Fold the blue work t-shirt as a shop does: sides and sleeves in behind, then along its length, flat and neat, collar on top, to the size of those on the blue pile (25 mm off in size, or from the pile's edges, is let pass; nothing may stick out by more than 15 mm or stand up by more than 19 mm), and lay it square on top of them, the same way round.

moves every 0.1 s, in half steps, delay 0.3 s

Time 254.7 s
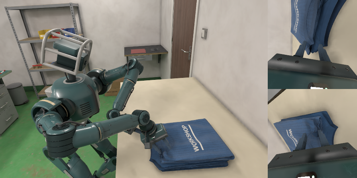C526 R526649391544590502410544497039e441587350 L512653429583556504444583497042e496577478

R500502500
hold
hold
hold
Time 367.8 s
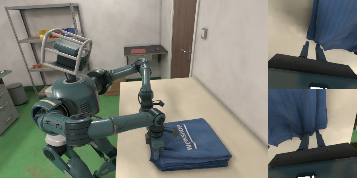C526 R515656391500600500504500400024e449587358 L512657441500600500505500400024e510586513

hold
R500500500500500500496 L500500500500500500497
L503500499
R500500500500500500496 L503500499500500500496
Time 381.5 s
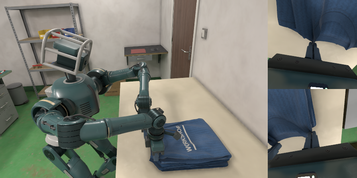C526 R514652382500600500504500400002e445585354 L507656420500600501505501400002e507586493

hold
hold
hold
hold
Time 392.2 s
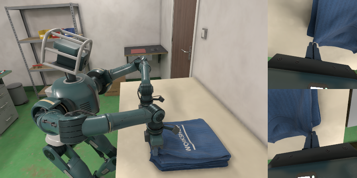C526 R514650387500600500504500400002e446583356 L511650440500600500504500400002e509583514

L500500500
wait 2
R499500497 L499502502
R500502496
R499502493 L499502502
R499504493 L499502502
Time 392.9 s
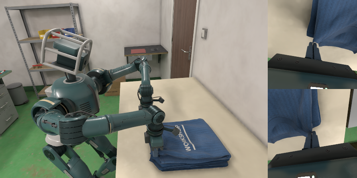C526 R514651386500600500504500400002e446583356 L511651440500600500504500400002e509583514

R499504493 L499502502
R501504494 L499504502
R500504496 L499504502
R499504497 L499504502
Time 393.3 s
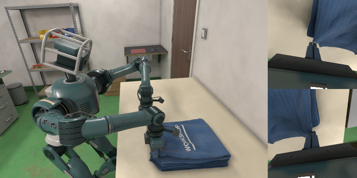C526 R514651385500600500504500400002e445584355 L511652440500600500504500400002e509583514

R499504497 L499504502
R499506497 L499506502
L500506500
R500506500 L500504500
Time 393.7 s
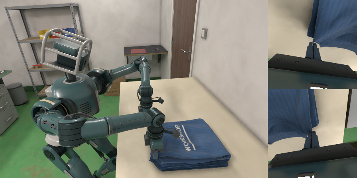C526 R513652384500600500504500400002e445584354 L511653441500600500504500400002e509584514

L500502500
hold
hold
hold
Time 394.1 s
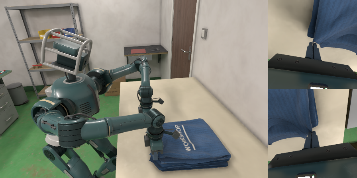C526 R513653384500600500504500400002e445585354 L511654441500600500504500400002e509584514

hold
R500500500498500499510 L500500500500500500510
R498500499498500499506 L500500500500500500506
R499500497500500500510 L499500502500500500505
hold
R501500498 L499500502
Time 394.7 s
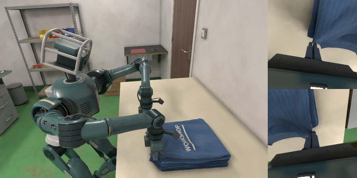C526 R513653384500600500504500400007e445585354 L511654441500600500504500400011e509584514

hold
R500500500500500500505 L500500500500500500504
R501500498 L501500503
R500500496500500500504 L500500504500500500505
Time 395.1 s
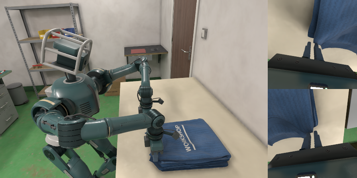C526 R513653384500600500504500400012e445585354 L511654441500600500504500400012e509584514

R501500494 L499500506
R501500494500500500505 L500500504500500500505
R501500494 L500500504
R500498496 L499500506
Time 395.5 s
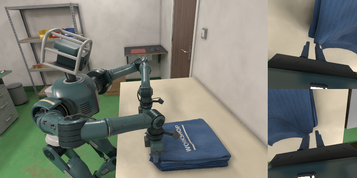C526 R513653383500600500504500400021e445585354 L511654442500600500504500400021e509584515

R500498496
hold
hold
hold
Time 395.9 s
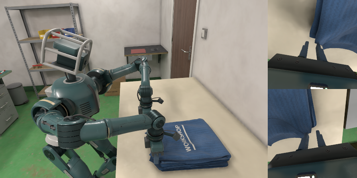C526 R513653382500600500504500400026e445585354 L511654443500600500504500400026e509584516

R494498499 L494496499
R486496498 L487494501
R481494498 L484494502
R483494499 L484494502
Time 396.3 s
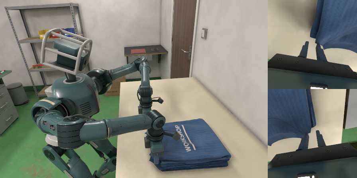C526 R513653382500600500504500400026e444585353 L510654443500600500504500400026e509584516

R486492498 L486492503
R487490499500500500503 L487490501501500498503
R489484500501500498500 L489486500
R492480499500500496503 L492480499502500496503
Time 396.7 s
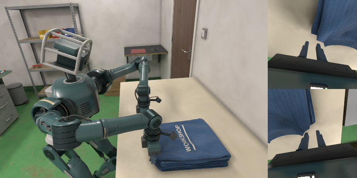C526 R510652381500600500504500400026e442584352 L507652443500600500504500400026e509583517

R496476500500500496500 L496476500500500496500
R497474501500500496503 L498474499500500496503
R499472502502500496500 L500474500500500496500
R502474501500500496512 L503474499501500494512
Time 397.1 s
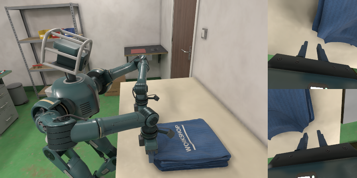C526 R508648381503600500504500400032e439583350 L505649443502600500504500400032e508581516

R507474503501500494500e496484505 L507474499501500494500
R514474504501500494516 L512476497501500494516
R518474503501500494500 L515476496501500494500
R518476503501500494517 L519476495501500492517
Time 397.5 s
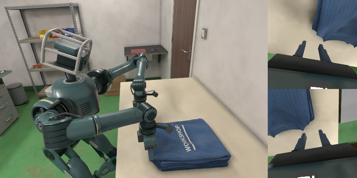C526 R508643381506600500504500400047e437581349 L505643443506600500504500400047e507578517

R518476503501500492500 L519476495501500492500
R519476506499500491517 L519476497501500494517e491482496
R519474506499500493500 L519476497501500494500
R520474504501500494516 L519476497499500493516
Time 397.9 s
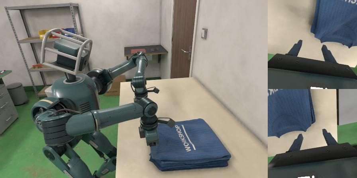C526 R512637382511599501504500400073e437578351 L509638442512599501504500400073e505575516

R521476502501500494500 L521476496499500491500
R520476504501500492516 L521476496501500492516
R519476506499500491500 L519476495501500494500
R518476503499500493500 L517478496501500494500
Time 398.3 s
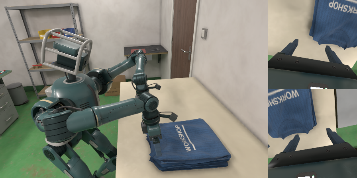C526 R516631383516599501504500400098e438576353 L513633442517599501504500400097e504572515

R512484503500500496500 L512486498500500496500
hold
hold
hold
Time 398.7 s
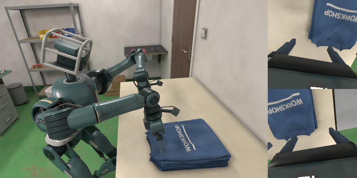C526 R519627384521598500504500400110e439575354 L517629441521598501504500400110e503571515

L500500500
L500498500
R499492497500500496500 L499490502501500494500
R497484497499500491500 L497482503500500489500
R495476496501500487500 L495478502501500487500
R497478497501500487500 L497478503501500487500
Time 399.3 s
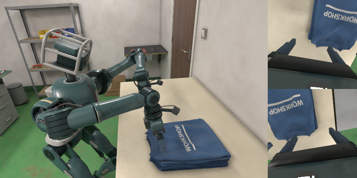C526 R520627384522598501504500400110e438575353 L517628441522598501504500400110e503570515

R498478495501500487500 L498480504500500489500
R497478497501500487500 L497478503500500489500
R497478497500500489500e477490492 L497478503501500487500
R497478497500500489500 L497478503501500487500
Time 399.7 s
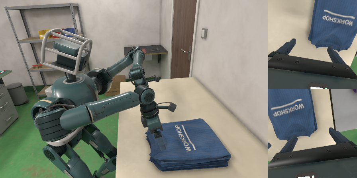C526 R519622383530595501504500400110e435574351 L516624442530595502505500400110e501567515

R497478497501500487500 L498478506501500487500
R498478495501500487500 L498478506498500488500
R498478495501500487500 L497478503499500487500
R497478497500500489500 L497478503501500487500
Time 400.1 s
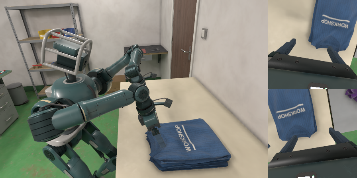C526 R518617382539592502504500400110e429573349 L516618442539592502504500400110e498563515

R497478497500500489500 L497478503503500488500
R498478495501500487500 L498476504500500489500e484480502
R495478496501500487500 L497478503498500488500
R495478496500500489500 L497478503500500489500
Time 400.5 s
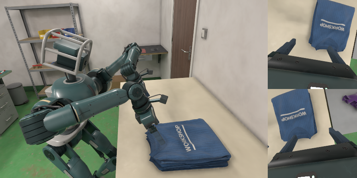C526 R518613381547588502504500400110e425572347 L515614443547588503504501400110e496560516

R499486497499500493500 L497486503501500492500
hold
R500500500
hold
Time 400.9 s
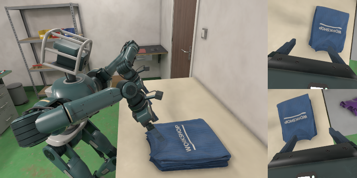C526 R517609380553585502504500400110e422572345 L514610444553585502504500400110e494557516

R499504502499500502487 L501504498499500502487
R497518501501500509500 L497518497501500509500
R495536502499500517479 L493534495499500517474
R494546504499500522500 L492544492499500522500
R493548506499500522483 L492544492499500522479
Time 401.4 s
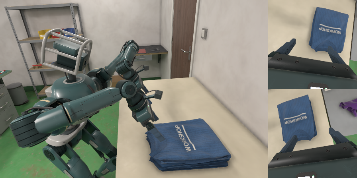C526 R517609380553585502504500400105e422572345 L514610444553585502504500400110e493557516

R493546506500500520500e523500512 L492544492499500522500
R492546503499500522483 L491542492499500522483
R493544506499500522500 L492544494499500522500
R494544504499500522482 L492542492498500521483
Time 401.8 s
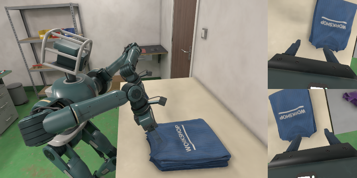C526 R516617381541591502504500400075e426573347 L513618442541591502505500400075e497561515

R494544504499500522500 L492542492498500521500
R494542504498500521490 L492540492499500522490
R494540504499500517500 L492538494501500518500
R495538502499500513495 L493536495500500515495e511518496
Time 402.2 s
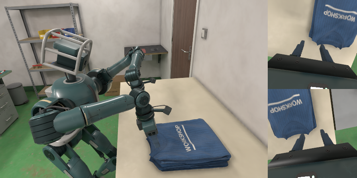C526 R514626382527596501504500400050e431575349 L511627441527596502505500400049e501567514

R497536501500500511500 L493534495499500513500
R498534504499500513495 L495532496499500513495
R497534503499500513500 L496532498500500511500
R497534501500500511494 L497532497500500511495
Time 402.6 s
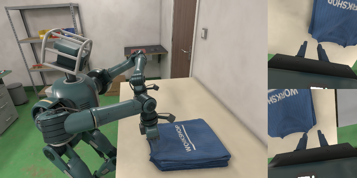C526 R513635383514599500504500400035e437577351 L510635439514599501505501400034e504573513

R497534503502500512500 L495532496499500513500
R498530504500500511500 L495530496499500513500
R499520502499500508500 L496518498
L498506499
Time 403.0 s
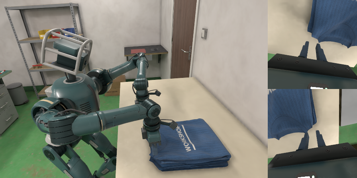C526 R513642383506600500504500400024e441580353 L509642439506600501505501400024e506577512

hold
hold
R504504500
R508508501
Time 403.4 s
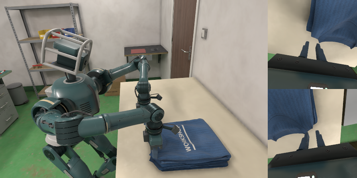C526 R512646384500600500504500400024e444582354 L508646438500600500505500400024e508580512

R510512502
R510512502
R508512501
R506510501
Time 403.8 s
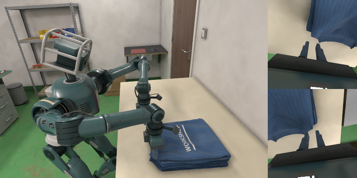C526 R513647384500600500504500400024e444583355 L508646438500600500505500400024e508580512

R504510500
R504510500e501500503
R502512501e503498503
R502510501
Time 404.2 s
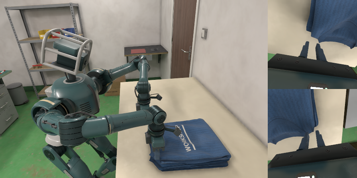C526 R515649384500600500504500400024e446584355 L508646438500600500505500400024e508580512

R500510500
R500510500
R500510500
R500510500
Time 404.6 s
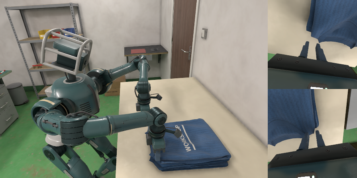C526 R515652384500600500504500400024e446584356 L508645438500600500505500400024e508580512

R500510500
R500510500
R500512500
R500510500
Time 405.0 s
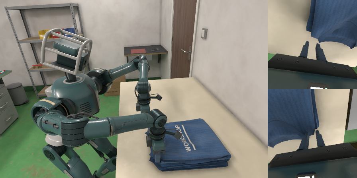C526 R515654384500600500504500400024e447585356 L508646438500600500505500400024e508580512

R498506499
hold
hold
R500502500
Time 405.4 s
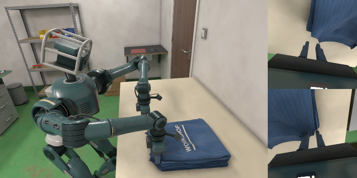C526 R516656384500600500504500400024e447586356 L508646438500600500505500400024e508580512

R500502500500500500497
hold
R500502500500500500493
hold
hold
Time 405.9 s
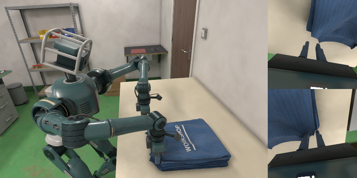C526 R515656384501600500504500400021e447586356 L508646438500600500505500400024e508580512

hold
R501500498500500500496
hold
hold
R500502500500500500497
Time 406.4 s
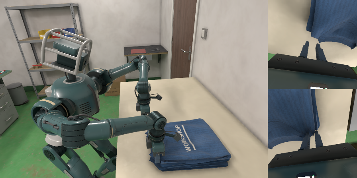C526 R515656384501600500504500400014e447586355 L508646438500600500505500400024e508580512

R500502500500500500497
R500502500500500500497
hold
hold
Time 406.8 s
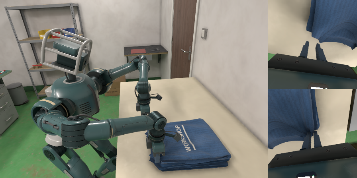C526 R515656384501600500504500400011e447586355 L508646438500600500505500400024e508580512

hold
R500502500499500502497
hold
hold
hold
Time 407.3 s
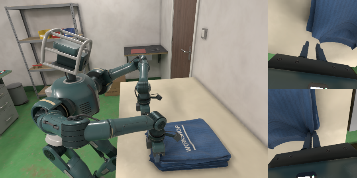C526 R515656384501600500504500400007e447586355 L508646438500600500505500400024e508580512

R501500498
hold
hold
hold
R500502500
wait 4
R500494500
R499488497
R499486497
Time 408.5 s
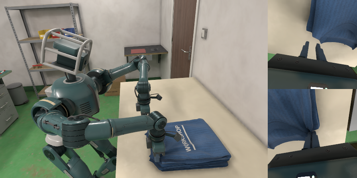C526 R515656384500600500504500400004e447586356 L508646438500600500505500400024e508580512

R498486499
R498486499
R499488497
R498492495
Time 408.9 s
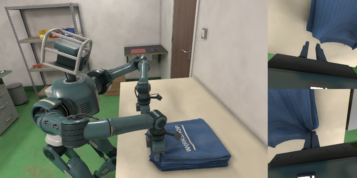C526 R515654384500600500504500400004e447586356 L508646438500600500505500400024e508580512

R499494493
R499496493
R499498493
R499500493
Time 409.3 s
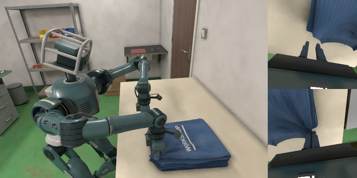C526 R515652383500600500504500400004e446585355 L508646438500600500505500400024e508580512

R499500493
R499500493
R499500491
R499500491
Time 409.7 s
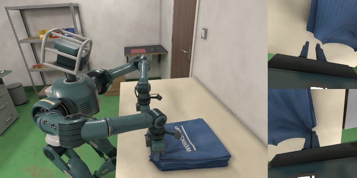C526 R515651382500600500504500400004e445585355 L508646438500600500505500400024e508580512

R498500490
R498500490
R499500493
R499500493
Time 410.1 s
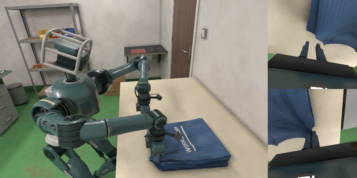C526 R514651380500600500504500400004e445585354 L508646438500600500505500400024e508580512

R499500493
R499500491
R499500491
hold
